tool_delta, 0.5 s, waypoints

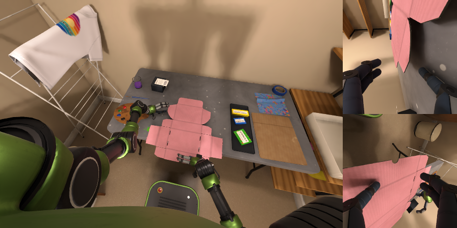R 89 853 230, -56 69 45, -81 -58 -11, 85, tips 0 -52 145, 12 51 146, -12 51 146. L -46 830 609, 93 21 31, -24 97 9, 80, tips 0 49 146, 12 -47 147, -12 -47 147. Base. Camera 1650, 0 83 55, 100 0 0

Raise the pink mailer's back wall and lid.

R501497503501500501501t500499500i500500500m500500500 L524486544499501500501t500500500i500500500m500500500
